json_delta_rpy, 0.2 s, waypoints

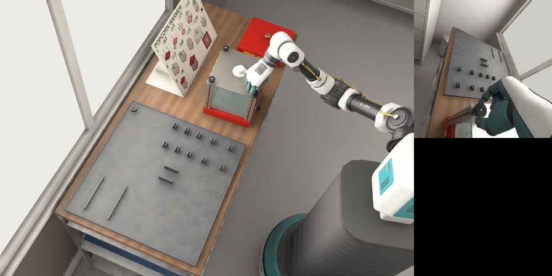R 511 -371 238, 0 0 -100, 66 75 0, 11, tips 11 29 125, 18 64 126, 7 44 70, -10 42 62, -22 41 56. Base. Camera 656 686 1583, 1 -52 -86, -99 -14 8

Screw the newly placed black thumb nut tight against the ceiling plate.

{"arm": {"position": {"x": -0.3, "y": 0.0, "z": 0.3}, "rotation": {"roll": 0.0, "pitch": 0.0, "yaw": -0.1}, "grip": 0.00, "thumb": {"thumb_x": 5.4, "thumb_y": 4.9, "thumb_z": -1.4}, "index": {"index_x": -3.0, "index_y": -4.4, "index_z": -1.5}, "middle": {"middle_x": 0.0, "middle_y": 0.0, "middle_z": 0.1}, "ring": {"ring_x": 0.0, "ring_y": 0.0, "ring_z": -0.8}, "little": {"little_x": 0.2, "little_y": 0.0, "little_z": 0.1}}, "base": {"forward": 0.1, "left": 0.0, "turn_left": 0.0}}
